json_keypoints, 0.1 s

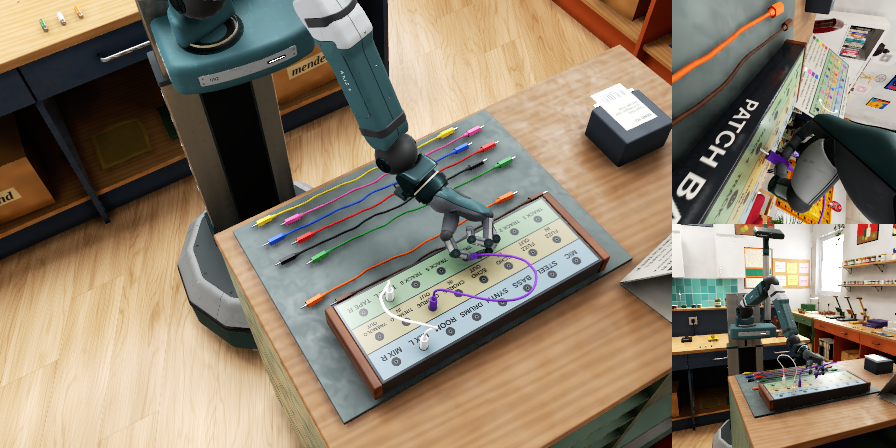R 697 271 89, 82 -24 -52, 28 96 0, 1, tips 19 34 106, 19 56 108, 7 44 63. Base. Camera 1245 -135 1147, -56 16 -81, 38 92 -7
{"arm": {"points": [598.9, 299.8, 151.2, 694.5, 261.2, 89.0, 700.4, 281.4, 89.1], "thumb": [18.7, 34.3, 105.9], "index": [19.2, 56.4, 107.6], "middle": [6.6, 44.3, 62.9]}, "base": [0.0, 0.0, 0.000]}

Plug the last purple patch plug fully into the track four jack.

{"arm": {"points": [598.0, 299.8, 148.8, 693.9, 261.7, 86.7, 699.5, 280.9, 86.7], "thumb": [19.1, 43.5, 100.8], "index": [20.6, 46.6, 102.1]}}
